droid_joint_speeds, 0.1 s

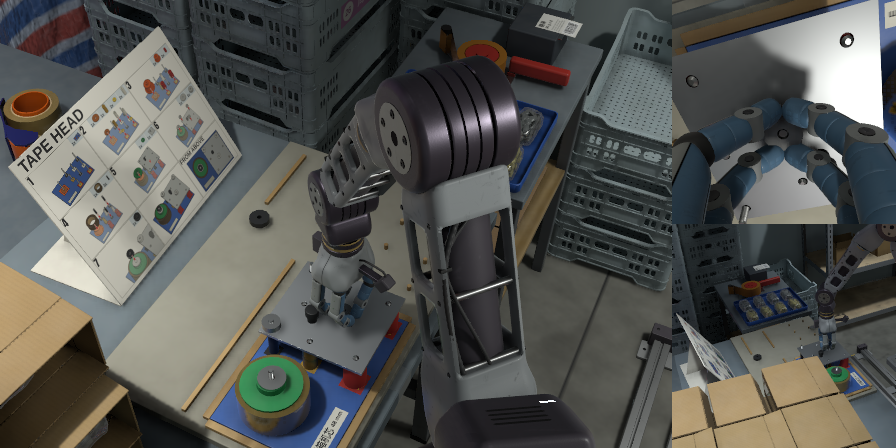R joints 40 17 130 0 32 -117, 613 -257 113, 0 -1 -100, 22 98 -1, 0, tips 19 -9 146, 18 7 147, -18 7 147, -18 -8 147. Torso joints 334. Base. Camera 232 489 1169, 32 -61 -72, -89 -46 0

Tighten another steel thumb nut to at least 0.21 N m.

[-0.01, 0.00, -0.01, -0.02, 0.02, 1.91, 1.00, 0.001, 0.001, -0.010, 0.000, 0.000, 0.000, 0.000, 0.000, 0.000, 0.000, 0.000, 0.000, 0.000, 0.000, 0.000, 0.00]
